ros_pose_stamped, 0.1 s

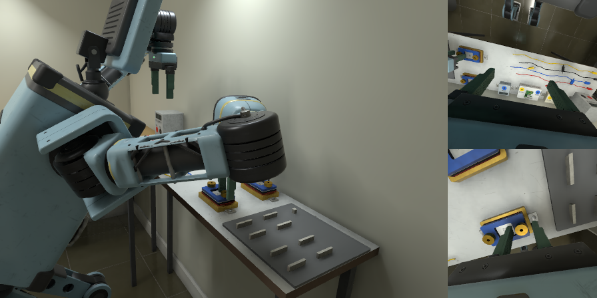R 425 -233 49, 0 0 -100, -11 -99 0, 40. L 360 63 283, 0 0 -100, 0 100 0, 110. Base. Camera -10 -863 402, 53 80 -29, 84 -54 5
right_pose: {position: {x: 0.4246, y: -0.2326, z: 0.0493}, orientation: {x: 0.998, y: -0.056, z: 0.001, w: 0.000}}
right_gripper: {position: 0.0397}
left_pose: {position: {x: 0.3600, y: 0.0634, z: 0.2832}, orientation: {x: 0.000, y: 1.000, z: 0.000, w: 0.000}}
left_gripper: {position: 0.1100}
base: {forward: 0.0000, left: 0.0000, turn_left: 0.000}

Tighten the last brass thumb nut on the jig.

right_pose: {position: {x: 0.4244, y: -0.2325, z: 0.0491}, orientation: {x: 0.982, y: 0.187, z: 0.001, w: 0.000}}
left_pose: {position: {x: 0.3600, y: 0.0635, z: 0.2833}, orientation: {x: 0.000, y: 1.000, z: 0.000, w: 0.000}}
base: {forward: 0.0001, left: -0.0001, turn_left: 0.000}
